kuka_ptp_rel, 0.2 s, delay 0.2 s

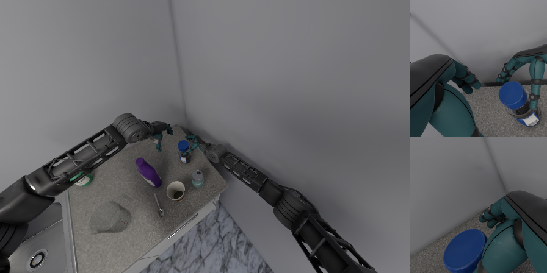R joints 45 16 -58 62 52 -16 64, 703 28 153, 16 85 -51, 98 -18 0, 96, tips 15 -12 123, 21 106 124, 4 106 125, -13 107 122. L joints 78 39 -79 91 64 -60 28, 642 115 296, 1 0 -100, -89 45 -1, 88, tips 15 5 124, 23 -98 126, 6 -99 126, -10 -41 66. Torso joints 639. Base. Camera 235 -12 807, 62 -10 -78, -15 -99 0

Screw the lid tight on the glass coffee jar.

R: PTP_REL {A1 -1.28, A2 -1.45, A3 3.71, A4 9.02, A5 -12.89, A6 -14.66, A7 9.04}
L: PTP_REL {A1 0.18, A2 5.93, A3 1.36, A4 6.63, A5 -0.72, A6 -2.62, A7 4.41}
L: GRIP(88.3)
